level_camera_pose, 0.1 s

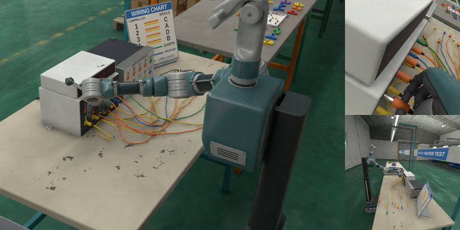R -245 998 1570, -22 97 12, 37 -3 93, 2, tips 20 34 106, 18 58 108, 7 45 63, -10 43 56, -22 41 51. Base. Camera 1948, 4 53 85, 100 -7 0
R439750643478597512537497593002t500500500i500500500m500500500r500500500l500500500 B500500500

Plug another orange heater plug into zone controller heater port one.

R436749644478597512537497593000t503523486i506477482m500500499l501499501
